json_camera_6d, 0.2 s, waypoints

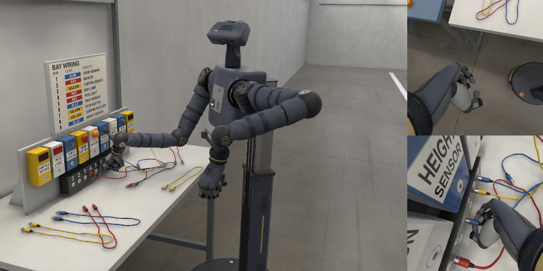R -494 173 2032, -65 75 9, 32 16 93, 2, tips 16 35 106, 18 58 108, 7 45 63, -10 43 56, -22 42 51. L 45 199 1398, 38 71 60, 76 -60 24, 11, tips 17 -29 107, 18 -65 107, 7 -44 74, -10 -41 66, -21 -39 59. Base. Camera 803, 2 -96 -29
{"right": {"position": [-0.494, 0.173, 2.032], "rotation": [-0.687, -0.639, 0.346, 0.320, 0.162, 0.934], "gripper": 0.002, "thumb": [0.016, 0.035, 0.106], "index": [0.018, 0.058, 0.108], "middle": [0.007, 0.045, 0.063], "ring": [-0.010, 0.043, 0.056], "little": [-0.022, 0.042, 0.051]}, "left": {"position": [0.045, 0.199, 1.398], "rotation": [-0.527, -0.368, 0.766, 0.762, -0.603, 0.235], "gripper": 0.011, "thumb": [0.017, -0.029, 0.107], "index": [0.018, -0.065, 0.107], "middle": [0.007, -0.044, 0.074], "ring": [-0.010, -0.041, 0.066], "little": [-0.021, -0.039, 0.059]}, "base": [0.000, 0.000, 0.000]}

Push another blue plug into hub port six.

{"right": {"position": [-0.500, 0.171, 2.034], "rotation": [-0.685, -0.643, 0.343, 0.316, 0.162, 0.935], "gripper": 0.000, "thumb": [0.019, 0.044, 0.101], "index": [0.020, 0.049, 0.102], "middle": [0.007, 0.044, 0.068], "ring": [-0.010, 0.043, 0.059], "little": [-0.021, 0.040, 0.054]}, "left": {"position": [0.043, 0.199, 1.398], "rotation": [-0.528, -0.366, 0.767, 0.761, -0.605, 0.235], "gripper": 0.011, "thumb": [0.017, -0.029, 0.106], "index": [0.017, -0.065, 0.107], "middle": [0.007, -0.044, 0.074], "ring": [-0.010, -0.041, 0.066], "little": [-0.021, -0.039, 0.059]}, "base": [0.000, 0.000, 0.000]}
